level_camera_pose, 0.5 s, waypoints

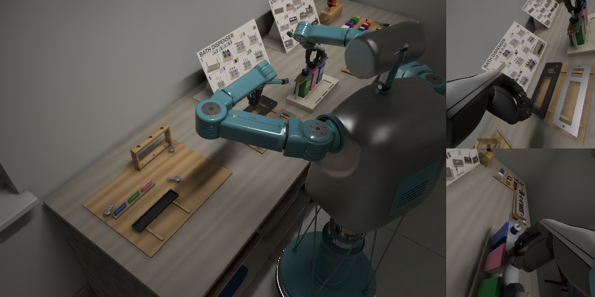R 425 976 1512, 0 100 0, 88 0 47, 24, tips 16 28 124, 23 67 125, 6 68 126. L 122 912 1156, 0 100 0, 31 0 -95, 25, tips 15 -28 124, 23 -68 125, 6 -68 124. Base. Camera 1139, 0 72 70, 100 -1 0
R606744628500600500588500547024t500500500i500500500m500500500 L531728539500600500531500405025t500500500i500500500m500500500 B500500500

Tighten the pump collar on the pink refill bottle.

R606744628500600500551500586030t500496500i500504500m500503500 L531728539500600500531500405010t501481494i498511497m501510497
